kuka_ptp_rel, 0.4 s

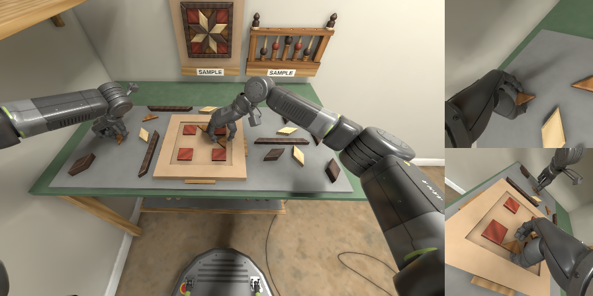R joints 76 22 -71 79 92 -68 -39, 518 9 59, 2 0 -100, 2 100 0, 37, tips 15 21 125, 24 73 126, 7 72 126, -10 41 63, -22 40 57. L joints 98 50 -109 86 59 -90 118, 546 408 37, 0 0 -100, -23 -97 0, 26, tips 15 -25 124, 23 -65 125, 6 -67 125, -10 -40 65, -21 -39 59. Torso joints 254. Base. Head 1 47. Camera 109 3 517, 62 1 -78, 1 -100 0

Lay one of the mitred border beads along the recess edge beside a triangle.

R: PTP_REL {A1 0.12, A2 8.38, A3 -1.27, A4 9.57, A5 -7.02, A6 5.22, A7 18.37}
R: GRIP(37.5)
R: SET_thumb({thumb_x -0.1, thumb_y 1.0, thumb_z 0.0})
R: SET_middle({middle_x 0.0, middle_y -0.2, middle_z -1.0})
R: SET_ring({ring_x 0.1, ring_y 0.1, ring_z 1.7})
R: SET_little({little_x -0.2, little_y -0.1, little_z 1.5})
L: PTP_REL {A1 3.71, A2 0.70, A3 -0.16, A4 3.42, A5 1.34, A6 -2.04, A7 -1.68}
L: GRIP(11.1)
L: SET_ring({ring_x 0.0, ring_y 0.0, ring_z -1.2})
L: SET_little({little_x -0.4, little_y -1.0, little_z -2.1})
SET_torso({t1 1.2})
